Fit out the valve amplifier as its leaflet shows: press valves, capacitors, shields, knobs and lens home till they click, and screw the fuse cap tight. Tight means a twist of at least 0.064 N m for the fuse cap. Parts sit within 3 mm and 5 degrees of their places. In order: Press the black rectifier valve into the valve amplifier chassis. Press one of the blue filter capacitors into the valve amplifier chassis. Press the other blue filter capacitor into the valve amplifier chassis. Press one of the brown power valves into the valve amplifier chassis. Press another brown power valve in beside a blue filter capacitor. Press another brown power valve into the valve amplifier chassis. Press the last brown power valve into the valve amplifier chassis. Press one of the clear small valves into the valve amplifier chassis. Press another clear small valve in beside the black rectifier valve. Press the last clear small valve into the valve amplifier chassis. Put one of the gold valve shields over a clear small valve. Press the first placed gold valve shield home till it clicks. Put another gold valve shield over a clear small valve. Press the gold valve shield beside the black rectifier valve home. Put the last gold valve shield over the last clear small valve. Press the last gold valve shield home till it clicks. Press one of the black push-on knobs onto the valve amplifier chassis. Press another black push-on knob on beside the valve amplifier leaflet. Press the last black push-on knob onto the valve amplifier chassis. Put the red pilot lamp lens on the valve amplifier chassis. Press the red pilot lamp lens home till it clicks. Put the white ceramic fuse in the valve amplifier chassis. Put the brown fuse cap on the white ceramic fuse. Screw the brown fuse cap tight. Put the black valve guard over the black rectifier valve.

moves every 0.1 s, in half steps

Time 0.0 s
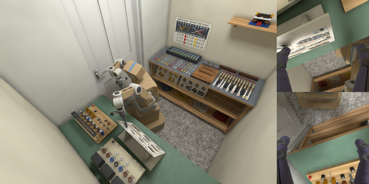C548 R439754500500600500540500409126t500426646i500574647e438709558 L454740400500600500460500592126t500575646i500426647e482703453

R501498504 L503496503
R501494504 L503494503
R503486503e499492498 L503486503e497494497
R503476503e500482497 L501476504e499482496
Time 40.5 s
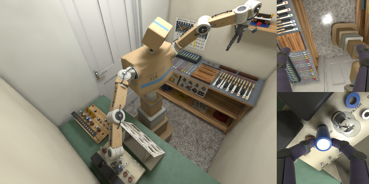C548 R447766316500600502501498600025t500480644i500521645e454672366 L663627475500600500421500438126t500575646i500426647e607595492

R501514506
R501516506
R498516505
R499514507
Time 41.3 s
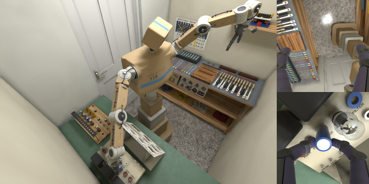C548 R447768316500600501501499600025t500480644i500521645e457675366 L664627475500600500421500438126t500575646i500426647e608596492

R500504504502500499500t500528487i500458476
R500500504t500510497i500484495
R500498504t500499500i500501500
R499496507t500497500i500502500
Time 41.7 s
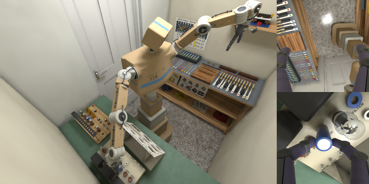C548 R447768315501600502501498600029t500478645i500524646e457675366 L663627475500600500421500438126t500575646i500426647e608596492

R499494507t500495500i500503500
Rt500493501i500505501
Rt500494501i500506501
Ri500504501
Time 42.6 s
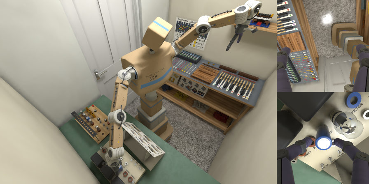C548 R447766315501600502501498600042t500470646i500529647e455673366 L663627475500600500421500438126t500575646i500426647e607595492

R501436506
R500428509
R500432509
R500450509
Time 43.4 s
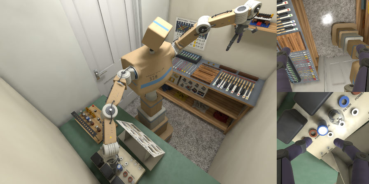C548 R447749316501600502501498600042t500470646i500529647e446659365 L663627475500600500421500438126t500575646i500426647e608595492

hold
B496499500
B484496500
B469492499
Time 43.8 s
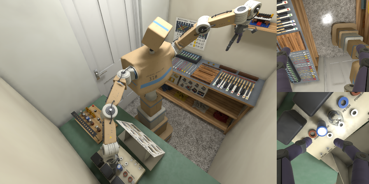C548 R446749317500600503501497600042t500470646i500529647e444659367 L662628475500600500421500438126t500575646i500426647e605595494

B457490497
B450488496
B451488497
B461491498
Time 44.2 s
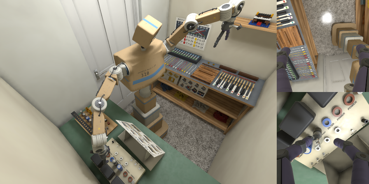C548 R427749331501600502502498600042t500470646i500529647e427659380 L644626488501600499421500439126t500575646i500426647e589595505

B475494498
R513498498
hold
hold
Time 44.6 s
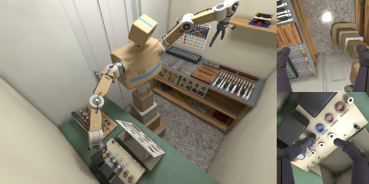C548 R423749334501600502502498600042t500470646i500529647e424660383 L641627490500600500421500439126t500575646i500426647e586596508

hold
hold
hold
hold
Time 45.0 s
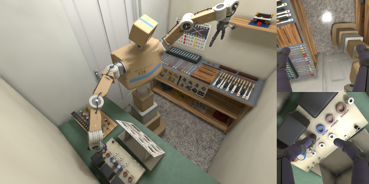C548 R422749334501600502502498600042t500470646i500529647e422659384 L640627491501600500421500439126t500575646i500426647e585595509

hold
hold
hold
R491498518
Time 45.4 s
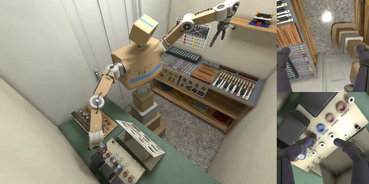C548 R423749334501600503502497600042t500470646i500529647e423659384 L641627490500600500421500439126t500575646i500426647e585595509

R481500532500498500500
R464502557500496500500
R451506575499494498500
R442506588499492498500
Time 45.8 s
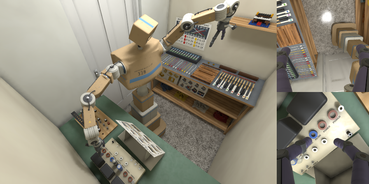C548 R416750344500600502499498600042t500470646i500529647e406658391 L641627490500600500421500439126t500575646i500426647e585595509

R440508594500492500500
R437510597500492500500
R438510594499492498500
R435510594499492498500
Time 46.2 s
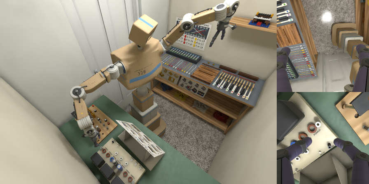C548 R403753362500600501493499600042t500470646i500529647e388656406 L641627490500600500421500439126t500575646i500426647e586596508

R436510595502492499500
R437508593502492499500e454498577
R437508593500492500500
R437510593500492500500
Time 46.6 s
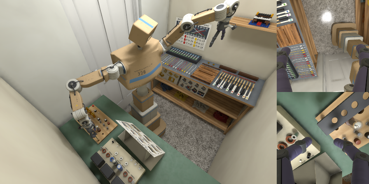C548 R389756381500600501488499599042t500470646i500529647e376655423 L641627490500600500421500439126t500575646i500426647e586597508

R436510595500492500500e472488577
R437510593500494500500e474490581
R439510592499494498500e483488576
R436510595500492500500e487490576
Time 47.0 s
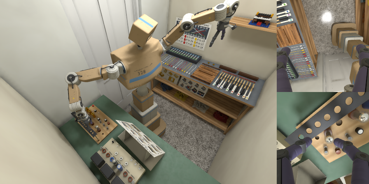C548 R376758399500600501483499598042t500470646i500529647e371652440 L641627490500600500421500439126t500575646i500426647e586596508

R436510594500492500500
R435512594498492501500
R436516591498492501500
R442524584498492501500e500508549
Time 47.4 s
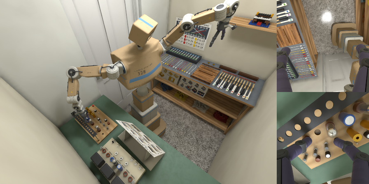C548 R362762418500600500477500597042t500470646i500529647e370650454 L641627491500600500421500439126t500575646i500426647e586596508

R448532578500494500500
R461536560500496500500
R473534543
R483528524498498501500
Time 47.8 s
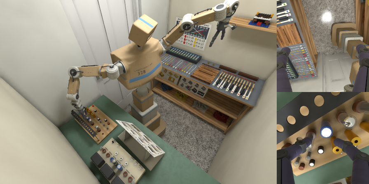C548 R353769430500600500473500596042t500470646i500529647e370654459 L641627490500600500421500439126t500575646i500426647e586596508

R493520513
R500508504
hold
hold
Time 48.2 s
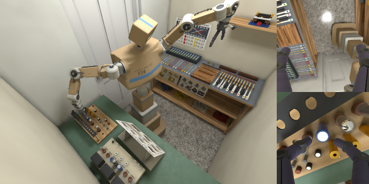C548 R353772432500600500473500596042t500470646i500529647e370657460 L641627490500600500421500439126t500575646i500426647e586596508

hold
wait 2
R498498501
hold
hold
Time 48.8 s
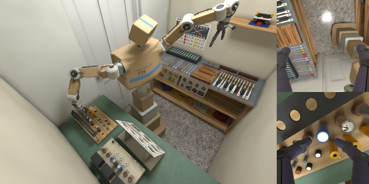C548 R352772431500600500473500596042t500470646i500529647e370657459 L641627490500600500421500439126t500575646i500426647e586596508

hold
R501508502
R501520502
R501528502
R499530503t500504500i500495500
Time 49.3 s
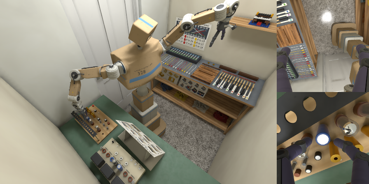C548 R352776431500600500473500596042t500470646i500529647e370660458 L641627490500600500421500439126t500575646i500426647e586596508

R501524502e504528498
R501514502t500504500i500495500e504526507
Rt500504500i500495500
R500500504t500504500i500495500
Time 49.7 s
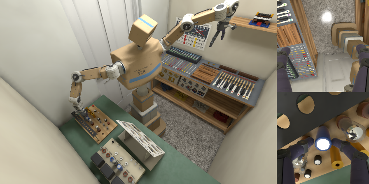C548 R352780431500600500473500596032t500475646i500524647e371665459 L641627490500600500421500439126t500575646i500426647e586596508

Rt500504500i500495500
R501498502t500506499i500489497
Rt500521491i500468485
Rt500534481i500452468
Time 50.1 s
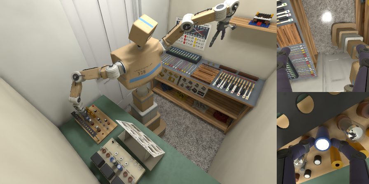C548 R352781431500600500473500596026t500478645i500521646e371665459 L641627490500600500421500439126t500575646i500426647e586596508

R501494502t500538478i500449463
R501482502i500448462
R501466502
R500438504
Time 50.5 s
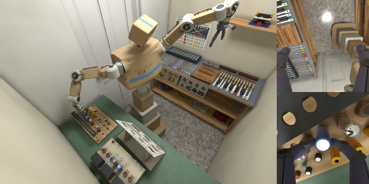C548 R352776431500600500473500596025t500479645i500521646e370662459 L641627490500600500421500439126t500575646i500426647e586596508

R500412504
R504394503e503422523
R510394497
R527404482502502499500e509422504
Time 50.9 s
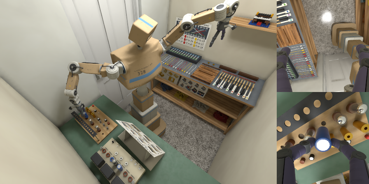C548 R353756431499600500473500596025t500479645i500521646e371647464 L641627491500600500421500439126t500575646i500426647e586596508

R547420465502504499500e510420470
R568452449501506497500e507442452
R581480439499506498500
R584492432499506498500
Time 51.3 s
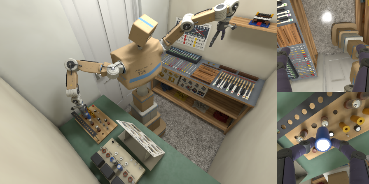C548 R368747419499600500477500597025t500479645i500521646e372635456 L641627490500600500421500439126t500575646i500426647e586596508

R583494429499506498500
R580494428500506500500
R577494427500506500500e502522429
R575494426499506498500e505528430
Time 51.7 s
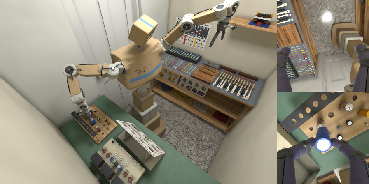C548 R384747404500600500481500598025t500479645i500521646e372638443 L641627490500600500421500439126t500575646i500426647e586596508

R572492421499506498500e509532426
R571492419500506500500
R569492415500506500500
R566494414500506500500
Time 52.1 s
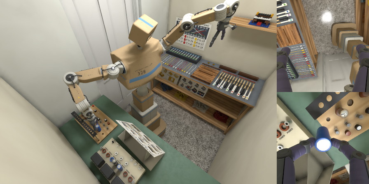C548 R399746386500600500485500599025t500479645i500521646e376644427 L641627490500600500421500439126t500575646i500426647e586596508

R564494414500508500500
R561492413498506501500
R559492409498506501500
R553492410498506501500
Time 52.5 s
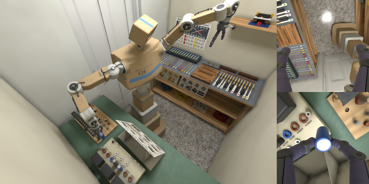C548 R411745367500600501490499600025t500479644i500521646e384652410 L641627490500600500421500439126t500575646i500426647e586596508

R553494406498506501500
R547494404498506501500
R547492404498506501500e590524425
R544494406498506501500e604510427
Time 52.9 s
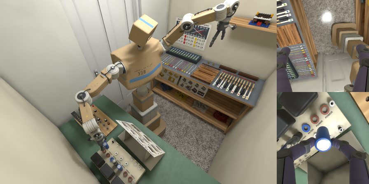C548 R422745347501600501495499600025t500479644i500521646e400660395 L641627490500600500421500439126t500575646i500426647e586596508

R539496406498506501500e626502431
R526522428e623508446
R515548454496502502500e606524466
R503558476
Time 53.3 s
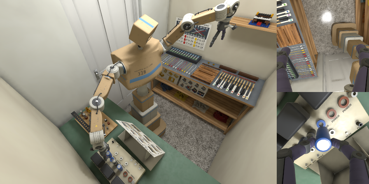C548 R428752333501600502498498600025t500479644i500521646e424662384 L641627490500600500421500439126t500575646i500426647e585596509

R498552492495500503500
R496538502
R497522504
hold
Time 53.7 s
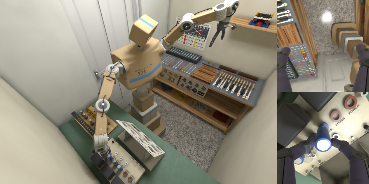C548 R427759332500600500498500600025t500479644i500521646e430668383 L641627490500600500421500439126t500575646i500426647e585595509

hold
hold
R499496507
hold
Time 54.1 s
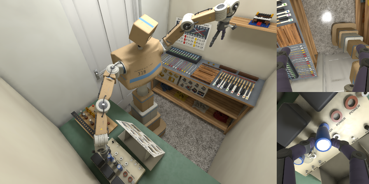C548 R427759332500600500498500600025t500479644i500521646e431668383 L641627490500600500421500439126t500575646i500426647e585595509

hold
hold
hold
R500506509502500499500
R500514509
